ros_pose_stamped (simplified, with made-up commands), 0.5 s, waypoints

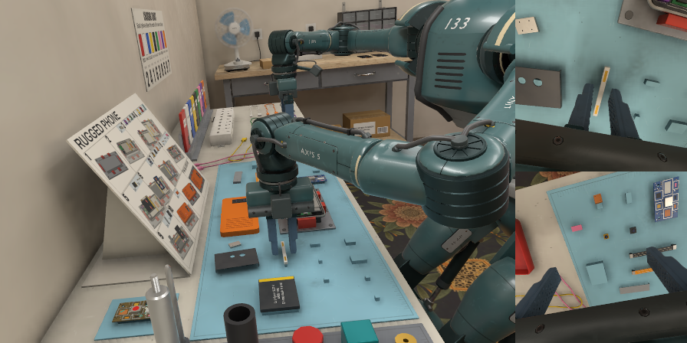R 401 -286 133, 0 0 -100, 0 100 0, 110. L 465 179 22, 0 0 -100, -100 1 0, 21. Base. Camera 497 817 408, 0 -94 -35, -100 3 -9
right_pose: {position: {x: 0.4009, y: -0.2863, z: 0.1332}, orientation: {x: 0.000, y: 1.000, z: 0.000, w: 0.000}}
right_gripper: {position: 0.1100}
left_pose: {position: {x: 0.4647, y: 0.1789, z: 0.0223}, orientation: {x: 0.705, y: -0.709, z: -0.002, w: 0.000}}
left_gripper: {position: 0.0210}
base: {forward: 0.0000, left: 0.0000, turn_left: 0.000}

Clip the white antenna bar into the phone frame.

right_pose: {position: {x: 0.4009, y: -0.2864, z: 0.1332}, orientation: {x: 0.000, y: 1.000, z: 0.000, w: 0.000}}
left_pose: {position: {x: 0.4651, y: 0.1790, z: 0.0211}, orientation: {x: 0.708, y: -0.706, z: -0.002, w: 0.000}}
left_gripper: {position: 0.0070}
base: {forward: -0.0002, left: 0.0000, turn_left: 0.000}
